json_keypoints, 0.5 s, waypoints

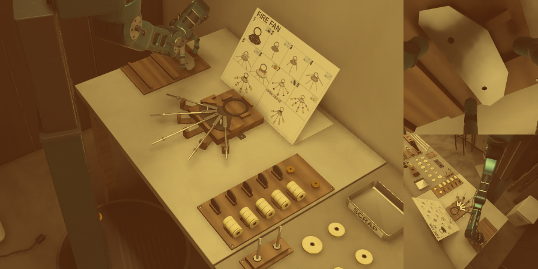R 358 448 36, 0 0 -100, 75 -67 0, 104, tips 0 -60 153, 52 30 153, -52 30 152. Base. Camera -40 -1200 1324, 20 67 -71, 96 -27 1
{"arm": {"points": [358.6, 448.1, 155.9, 312.0, 489.5, 36.1, 404.5, 406.8, 35.7], "thumb": [0.0, -60.4, 152.8], "index": [52.3, 30.2, 152.8], "middle": [-52.1, 30.1, 152.4]}, "base": [0.0, 0.0, 0.000]}

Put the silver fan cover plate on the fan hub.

{"arm": {"points": [358.5, 448.0, 148.8, 315.9, 486.2, 29.0, 400.7, 410.4, 28.6], "thumb": [0.0, -52.4, 152.8], "index": [42.3, 24.2, 152.8], "middle": [-45.1, 26.1, 152.4]}, "base": [0.0, 0.0, -0.001]}
